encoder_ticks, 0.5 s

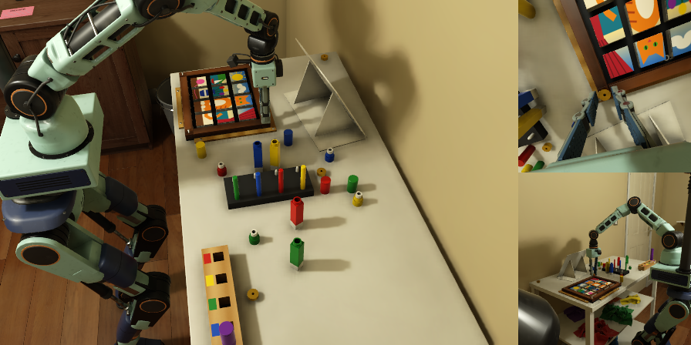R joints 12 50 40 94 -40 50 -131, 543 141 855, 0 -1 -100, 8 100 -1, 31. Torso joints 356. Base. Camera 385 -901 1730, 8 68 -73, 99 -17 -4
2186,2622,2500,3123,1590,2621,558,31,356,0,0,2048

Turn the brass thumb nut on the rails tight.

2247,2668,2601,3122,1495,2669,99,9,356,0,0,2048
